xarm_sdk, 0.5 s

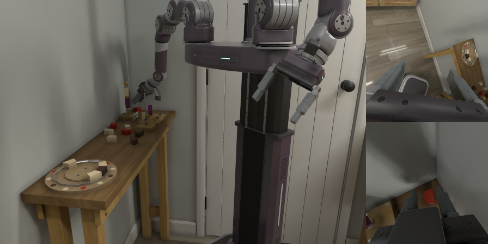R 79 -728 66, 33 -63 -70, -89 -46 -1, 44. L 269 373 284, 55 -21 -81, 20 -91 37, 94. Base. Camera 845 806 463, -55 -78 -30, -81 58 -1
right.set_servo_cartesian([78.9, -728.3, 66.1, -179.3, -45.7, -63.2])
right.set_gripper_position(397)
left.set_servo_cartesian([269.3, 372.6, 283.9, 155.6, -27.2, 24.2])
left.set_gripper_position(850)
base.move(0.0, 0.0, 0.0)

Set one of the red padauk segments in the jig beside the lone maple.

right.set_servo_cartesian([82.2, -734.6, 50.3, -179.3, -45.7, -62.8])
right.set_gripper_position(352)
left.set_servo_cartesian([269.3, 373.0, 283.8, 155.6, -27.2, 24.2])
